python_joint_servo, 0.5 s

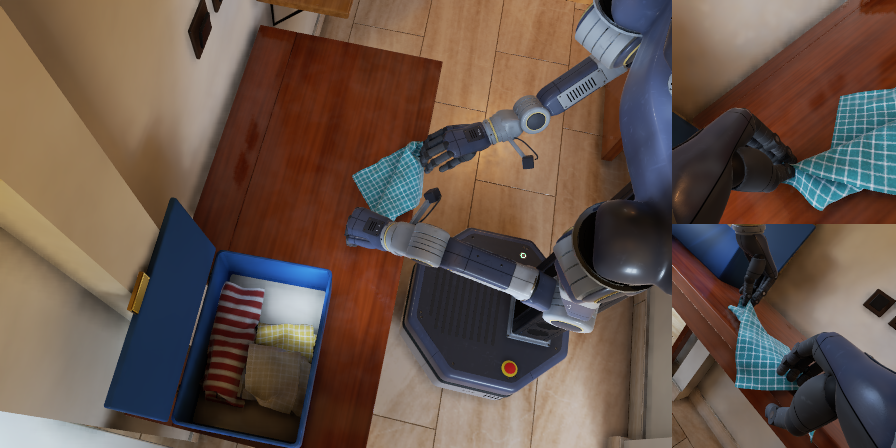R joints -51 -52 11 109 48 14 -34, 296 -118 12, 46 26 -85, 74 42 53, 36, tips 15 21 125, 21 72 125, 4 73 125, -12 73 122, -28 75 109. L joints 30 -11 -38 108 9 -56 -8, 426 76 30, 9 -19 -98, -97 22 -13, 0, tips 13 -41 125, 21 -51 126, 4 -49 126, -12 -47 122, -28 -49 109. Torso joints 620. Base. Camera 401 558 1233, 7 -37 -93, -97 -23 2
right.servo_j([-0.886, -0.906, 0.188, 1.900, 0.838, 0.241, -0.597])
right.gripper.move(0.036)
right.move_thumb(0.015, 0.021, 0.125)
right.move_index(0.021, 0.072, 0.125)
right.move_middle(0.004, 0.073, 0.125)
right.move_ring(-0.012, 0.073, 0.122)
right.move_little(-0.028, 0.075, 0.109)
left.servo_j([0.526, -0.199, -0.655, 1.884, 0.149, -0.974, -0.143])
left.gripper.move(0.000)
left.move_thumb(0.013, -0.041, 0.125)
left.move_index(0.021, -0.051, 0.126)
left.move_middle(0.004, -0.049, 0.126)
left.move_ring(-0.012, -0.047, 0.122)
left.move_little(-0.028, -0.049, 0.109)
torso.move(0.620)
base.move(0.000, 0.000, 0.000)

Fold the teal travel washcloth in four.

right.move_thumb(0.015, 0.021, 0.124)
right.move_index(0.021, 0.073, 0.125)
right.move_ring(-0.013, 0.073, 0.122)
left.servo_j([0.529, -0.179, -0.657, 1.871, 0.155, -0.972, -0.134])
left.move_thumb(0.019, -0.075, 0.108)
left.move_index(0.019, -0.032, 0.117)
left.move_middle(0.005, -0.038, 0.121)
left.move_ring(-0.012, -0.048, 0.122)
left.move_little(-0.028, -0.050, 0.109)
